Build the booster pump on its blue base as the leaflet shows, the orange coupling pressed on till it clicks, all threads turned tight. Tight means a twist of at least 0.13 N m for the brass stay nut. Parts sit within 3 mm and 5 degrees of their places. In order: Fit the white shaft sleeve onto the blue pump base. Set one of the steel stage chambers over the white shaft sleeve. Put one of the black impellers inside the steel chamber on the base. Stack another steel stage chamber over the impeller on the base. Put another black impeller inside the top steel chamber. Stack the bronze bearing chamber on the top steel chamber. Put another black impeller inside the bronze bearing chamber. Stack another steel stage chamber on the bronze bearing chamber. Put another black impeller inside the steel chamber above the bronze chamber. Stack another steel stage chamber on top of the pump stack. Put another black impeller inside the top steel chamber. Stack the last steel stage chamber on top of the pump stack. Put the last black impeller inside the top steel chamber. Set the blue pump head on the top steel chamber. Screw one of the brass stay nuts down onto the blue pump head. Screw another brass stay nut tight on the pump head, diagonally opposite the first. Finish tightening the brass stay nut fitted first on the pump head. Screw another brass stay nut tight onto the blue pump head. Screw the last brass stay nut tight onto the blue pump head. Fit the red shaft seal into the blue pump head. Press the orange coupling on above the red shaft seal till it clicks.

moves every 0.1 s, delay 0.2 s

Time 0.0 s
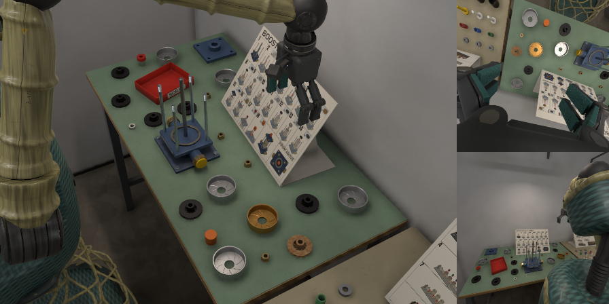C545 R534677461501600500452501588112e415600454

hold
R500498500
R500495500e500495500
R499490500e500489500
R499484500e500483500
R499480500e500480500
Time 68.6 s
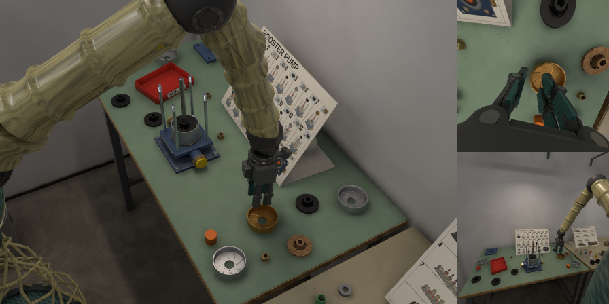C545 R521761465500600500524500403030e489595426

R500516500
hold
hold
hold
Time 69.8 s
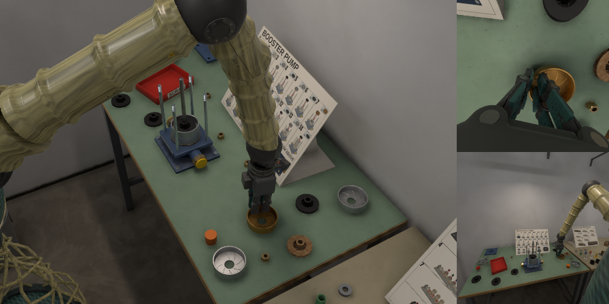C545 R521769465500600500524500403011e492600429

R498473502500499500500
R489458508498491499500
R474451519497480499500e472462506
R462451528496471498500e468461514
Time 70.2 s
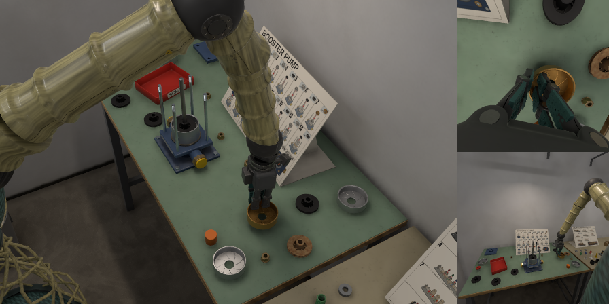C545 R520760466500600500529500404011e488593426

R457453533496467498500e467463513
R456454533496465498500e467466509
R457455532497466497500e468469504
R458456532497466497500e469470500
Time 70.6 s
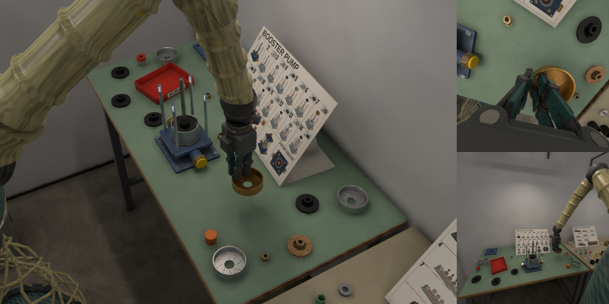C545 R500737481506600495573493432011e473576431

R458456532497465497500e470472496
R457455533498465497500e472475491
R456454533499466496500
R459457531500468496500
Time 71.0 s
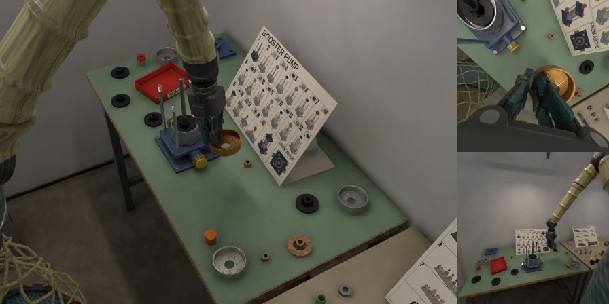C545 R485721493513599496595487471011e459564430

R463461529500470497500
R468467526500474498500
R474472522501478498500e493494488
R480479516501483498500
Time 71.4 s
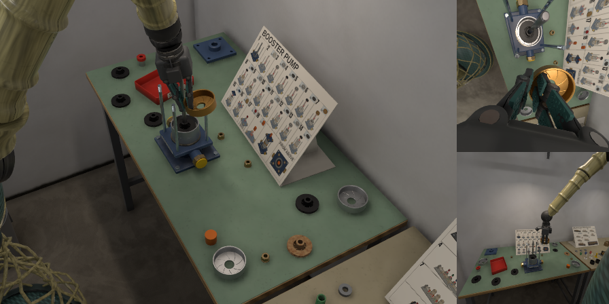C545 R468704505519598502597481515011e452557424

R485484512501488499500
R491490507501493500500
R497496503
R499499501
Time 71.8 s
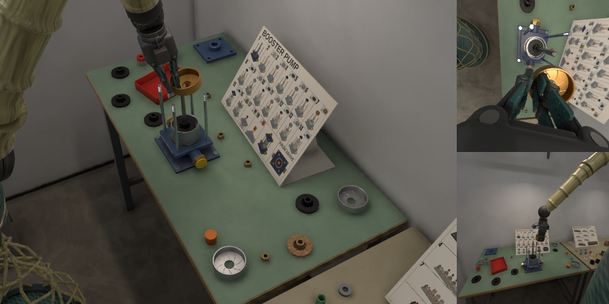C545 R462697510519598507592479533011e451556421

R499499501500500499500
hold
hold
hold
